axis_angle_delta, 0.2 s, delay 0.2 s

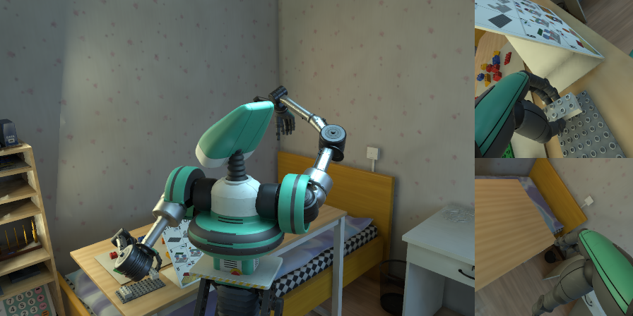R 528 -21 588, 0 0 -100, 100 0 0, 96, tips 15 -12 123, 21 106 124, 4 106 125, -13 107 122, -28 104 102. L 97 454 61, 1 -1 -100, -85 52 -1, 26, tips 15 -27 124, 24 -68 125, 7 -68 125, -10 -43 56, -22 -42 51. Base. Camera -1116 -452 971, 89 35 -27, 36 -93 -4

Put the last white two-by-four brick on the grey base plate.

right position: 0.0 0.0 0.0
left position: 0.0 0.0 -0.5; rotation: -0.86 0.51 -0.05 0.5; gripper: 1.1; thumb: 0.3 -2.6 -0.9; index: -0.2 1.3 -0.4; middle: -0.1 1.3 -0.5; ring: 0.0 0.1 0.0; little: 0.1 0.1 0.1
base: 0.0 0.0 0.0
